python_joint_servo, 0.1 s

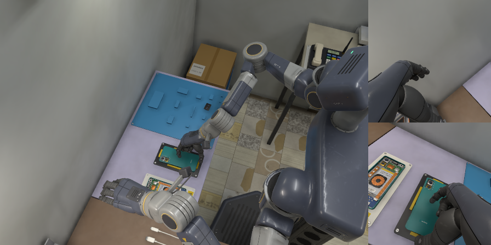R joints 19 73 -104 102 42 -62 93, 418 61 869, -19 25 -95, 98 16 -15, 49, tips 15 3 125, 15 90 125, 7 44 74, -10 40 66, -21 39 60. L joints 92 85 -57 110 82 -73 17, 453 390 1157, 26 0 -97, -97 0 -26, 96, tips 15 12 123, 21 -106 124, 4 -106 125, -12 -107 122, -28 -104 102. Torso joints 585. Base. Camera 195 613 2029, 23 -50 -84, -88 -48 4
right.servo_j([0.328, 1.281, -1.817, 1.775, 0.738, -1.090, 1.621])
right.gripper.move(0.049)
right.move_thumb(0.015, 0.003, 0.125)
right.move_index(0.015, 0.090, 0.125)
right.move_middle(0.007, 0.044, 0.074)
right.move_ring(-0.010, 0.040, 0.066)
right.move_little(-0.021, 0.039, 0.060)
left.servo_j([1.602, 1.488, -0.993, 1.928, 1.427, -1.272, 0.297])
left.gripper.move(0.096)
left.move_thumb(0.015, 0.012, 0.123)
left.move_index(0.021, -0.106, 0.124)
left.move_middle(0.004, -0.106, 0.125)
left.move_ring(-0.012, -0.107, 0.122)
left.move_little(-0.028, -0.104, 0.102)
torso.move(0.585)
base.move(0.000, 0.000, 0.000)

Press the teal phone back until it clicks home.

right.servo_j([0.328, 1.284, -1.814, 1.770, 0.751, -1.085, 1.607])
right.move_index(0.015, 0.091, 0.125)
right.move_middle(0.007, 0.044, 0.073)
right.move_little(-0.022, 0.039, 0.059)
